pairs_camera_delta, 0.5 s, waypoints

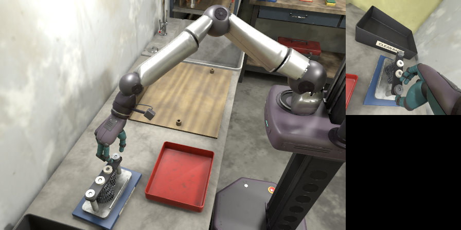R -189 127 884, -1 73 68, -65 51 -56, 37, tips 15 21 124, 23 73 125, 6 72 125, -10 40 66, -21 39 59. Base. Camera 1697, 1 -73 -68

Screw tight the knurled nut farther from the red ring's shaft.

position x=+0 y=+7 z=+6 rotation rx=+0.0 ry=+0.2 rz=+0.2 grip=-1 thumb thumb_x=+0 thumb_y=+0 thumb_z=+0 index index_x=+0 index_y=+0 index_z=+0 middle middle_x=+0 middle_y=+0 middle_z=+0 ring ring_x=+0 ring_y=+0 ring_z=+0 little little_x=+0 little_y=+0 little_z=+0 | base forward=+0 left=+0 turn_left=+0.0
